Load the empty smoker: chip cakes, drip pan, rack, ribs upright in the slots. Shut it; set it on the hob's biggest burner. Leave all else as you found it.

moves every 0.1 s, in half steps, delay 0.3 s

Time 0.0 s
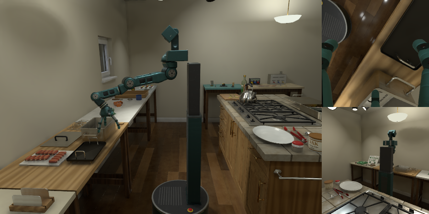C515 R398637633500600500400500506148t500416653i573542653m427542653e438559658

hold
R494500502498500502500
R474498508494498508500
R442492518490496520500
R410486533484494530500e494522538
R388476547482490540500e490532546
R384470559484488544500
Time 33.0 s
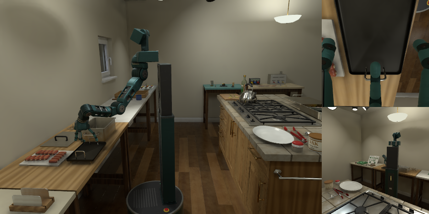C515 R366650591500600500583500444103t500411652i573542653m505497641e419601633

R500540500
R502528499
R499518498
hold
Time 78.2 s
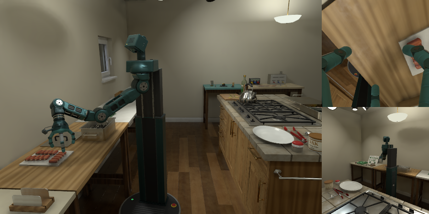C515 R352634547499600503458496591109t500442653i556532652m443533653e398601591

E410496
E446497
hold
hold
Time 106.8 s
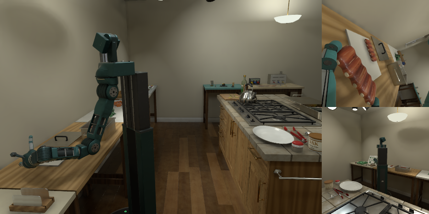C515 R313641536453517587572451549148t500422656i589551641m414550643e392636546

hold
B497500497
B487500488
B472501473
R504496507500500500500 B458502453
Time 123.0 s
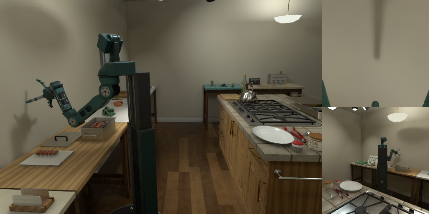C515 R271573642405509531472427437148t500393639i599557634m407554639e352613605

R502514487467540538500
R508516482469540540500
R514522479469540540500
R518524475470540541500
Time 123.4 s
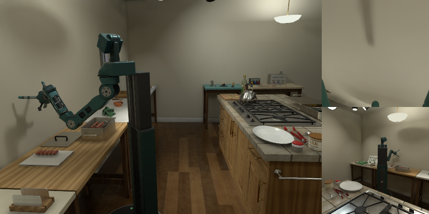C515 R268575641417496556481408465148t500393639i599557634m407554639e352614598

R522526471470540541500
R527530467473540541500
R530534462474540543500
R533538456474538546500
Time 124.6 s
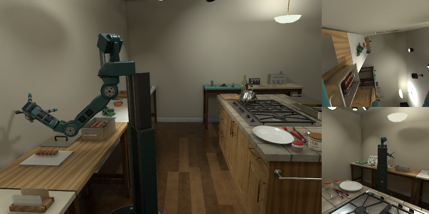C515 R286596618492501600563423506148t500393639i599557634m407554639e356618574

R511618471489512521500
R506618489
R500604497
R500578500
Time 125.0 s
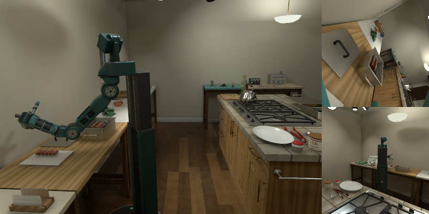C515 R293613606508515598585448501148t500393639i599557634m407554639e360621569

R500552500
R500526500
hold
hold
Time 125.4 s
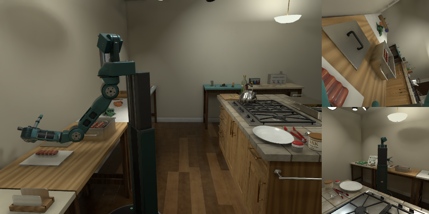C515 R293634604510517598587450500148t500393639i599557634m407554639e364625570

hold
hold
R500520500t500505502i493496505m501499500
R500542500i490494506m504498501
R500564500501500501500
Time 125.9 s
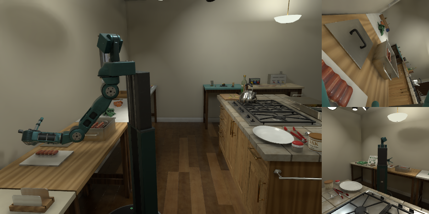C515 R293637604510518598587450500148t500393639i599557634m407554639e365625570

R500572500i495497502m503498501
R500568500t500503502i498499502m502499502
R500552500t500501500i501500500m501500500
R500538500t500499500
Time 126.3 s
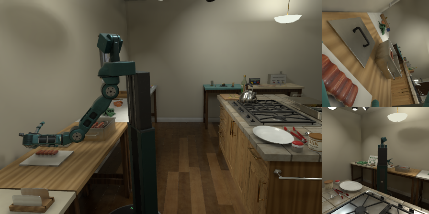C515 R293645604510517598587451500148t500397640i590552640m410552640e365625570

R500528500
R500516500
hold
hold
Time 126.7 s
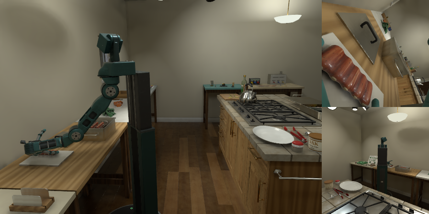C515 R293657604510517598587451500148t500399641i589551641m412551641e364624569

hold
Rt500506505i493496507m506497506
Rt500519511i483490509m517490509
Rt500515509i483490509m517490509
Rt500523511i482490508m502499503
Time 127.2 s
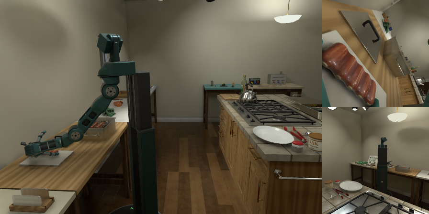C515 R293659604510517598587451500148t500397641i589551641m412551641e363624569

Rt500526511i482490506m514492507
Rt500526510i484490504m518490508
Rt500525508i488493502
Rt500522507i492495500
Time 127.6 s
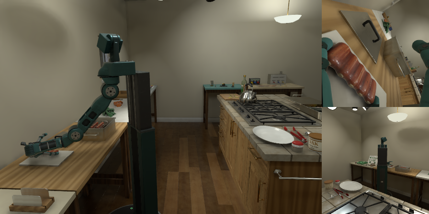C515 R293659604510517598587451500148t500412651i569540652m414550644e363624569

Rt500517505i493496499
Rt500510503i494497499
Rt500505501i494497498
Rt500502500i495497499
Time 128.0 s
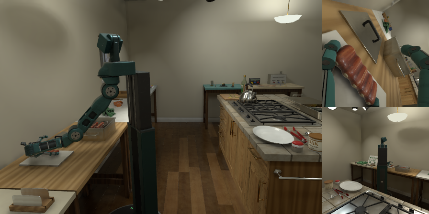C515 R293659604510517598587451500145t500419655i553531655m414550643e363624569

R500496500
R499478499
R499458496
R498444483500496500500
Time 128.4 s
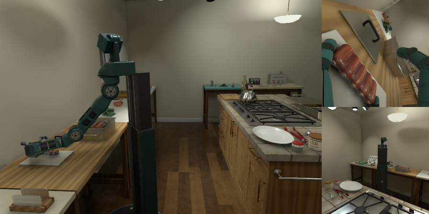C515 R294659604510517598587451500141t500412652i546527653m418548645e363624569

R499438463500492500500
R498446431500484500500
R497458402500478500500
R502466384501474499500
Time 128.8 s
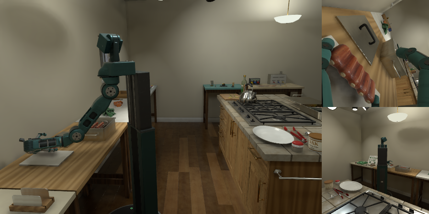C515 R293650602508518598587451502141t500410651i546526653m418547646e365625569

R508464379500472500500
R516466379500472500500
R520466383501474501500
R524470396501476501500
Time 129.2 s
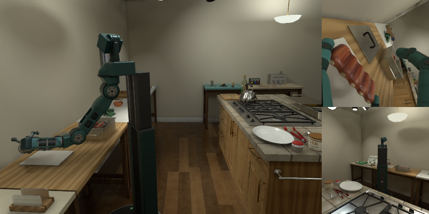C515 R292641582492518598585451516141t500410651i546526653m418547646e369625562

R523472410500480500500
R520480436500484500500
R513486458500490500500
R506494480
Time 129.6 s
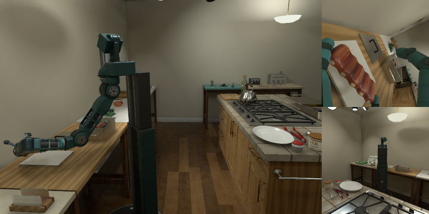C515 R296635558473517595581451532141t500410651i546526653m418547646e375625553

hold
R500500500500500500500
R501500501
hold
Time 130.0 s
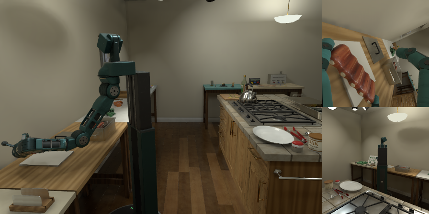C515 R298632550468518593579451537141t500410651i546526653m418547646e377624549

hold
B499500499
B493500494
B483500483
B470501470
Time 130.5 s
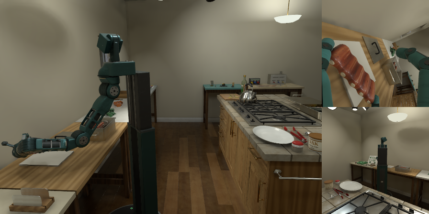C515 R299633550468518593579451537141t500410651i546526653m418547646e377625549

R507494507 B458502457
B447503448
B439503442
R503496503 B434504438
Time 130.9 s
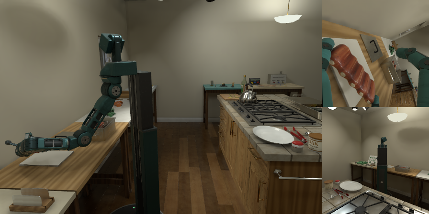C515 R301633558471517594580451534141t500410651i546526653m418547646e381625554

B433504436
B434504437
B437504441
B442504445
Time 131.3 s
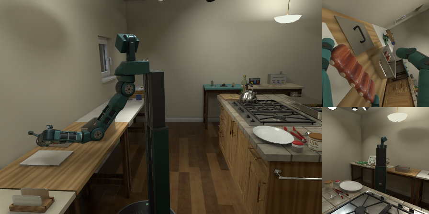C515 R319633592487518598585451520141t500410651i546526653m418547646e397625574

R499500497 B450503454
B461502465
R496502494 B473501476
B486501488
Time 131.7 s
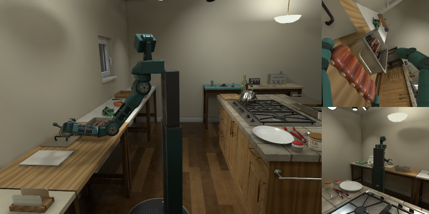C515 R344632624504518598587451505141t500410651i546526653m418547646e417625593

R491504494
hold
hold
hold
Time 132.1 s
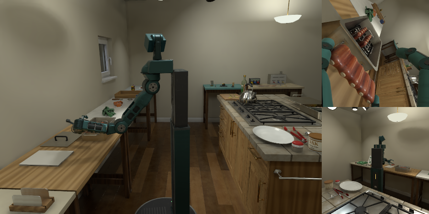C515 R358632636512518598587451498141t500410651i546526653m418547646e427625600

hold
B500500500 E503500
E521498
E551493
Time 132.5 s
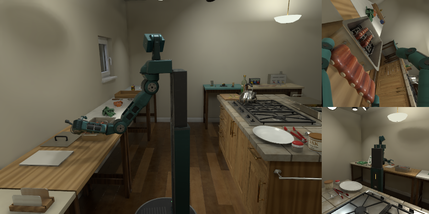C515 R356633635512518598587451498141t500410651i546526653m418547646e427624600

E585488
E608485
E613484
E596487
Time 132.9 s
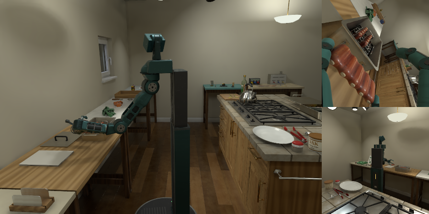C515 R357633635512518598587451498141t500410651i546526653m418547646e427624600

E564491
hold
hold
hold
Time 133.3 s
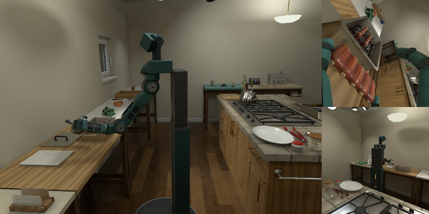C515 R357633636512518598587451498141t500410651i546526653m418547646e427624600

hold
hold
hold
R499476503501500497500
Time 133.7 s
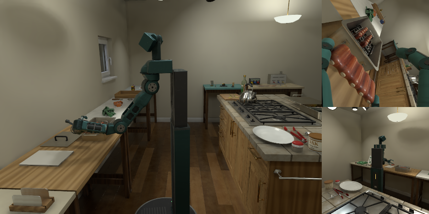C515 R357633636512518598587451498141t500410651i546526653m418547646e427624600

R498454508503498493500
R492444524509490480500
R487450542513484465500
R479456556517480453500
R472462561519476448500
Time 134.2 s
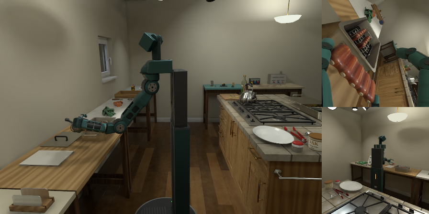C515 R356628636511517598586449499141t500410651i545526653m418547646e426624600

R470468560520474447500
R467472557520472447500
R466476555519470448500
R466482550516470447500
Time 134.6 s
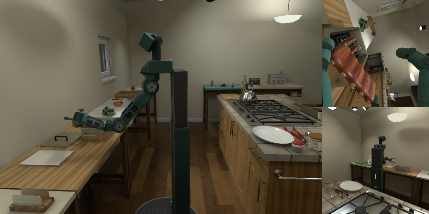C515 R352619647501504600567426502141t500410651i545526653m419547646e425623604

R466486548516468447500
R465488546517466449500
R466494543517464449500
R468498539515464450500
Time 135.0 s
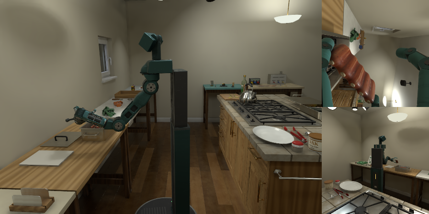C515 R344613658479494598534406502141t500410651i545526653m419547646e423623610

R472502534515464450500
R476504532516462451500
R478508528515462453500
R483512525515462453500
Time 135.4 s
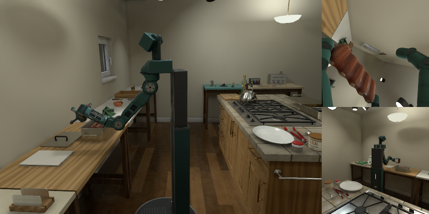C515 R337612667454496589498400494141t500410651i545526653m419547646e423624616

R488514522515460453500
R492516522515458453500
R497518518513458454500
R503520515514458455500
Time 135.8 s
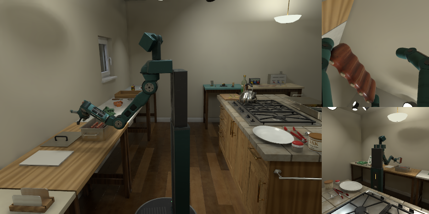C515 R331614673432507573468408479141t500410651i545526653m419547646e424624622

R510522512515456457500
R518522513515456457500
R525522513515456457500
R529522512515456460500
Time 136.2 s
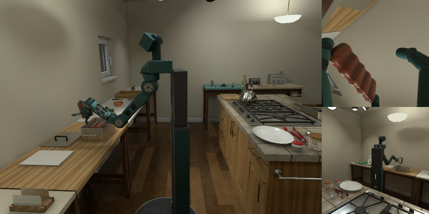C515 R330619676419526552449425458141t500410651i545526653m419547646e424624628

R535522511515454460500
R541522512516454459500
R546520513517454460500
R552518514516454461500
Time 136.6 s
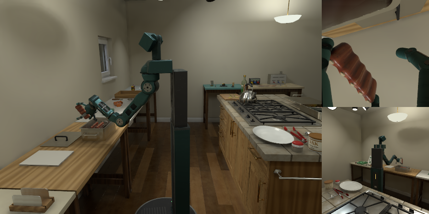C515 R335624678417547529447446435141t500410651i545526653m419547646e426624634

R559518517516452461500
R563516521518452462500
R567514523518452462500
R568512525518452462500
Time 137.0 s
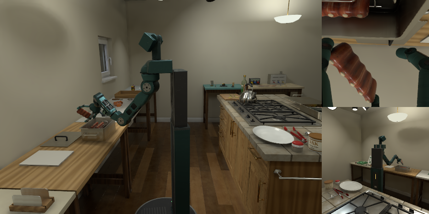C515 R344629680427568509460468414141t500410651i545526653m419547646e428624640

R573508529519452464500
R575506532519452464500
R578504536519452464500
R577500538521454465500
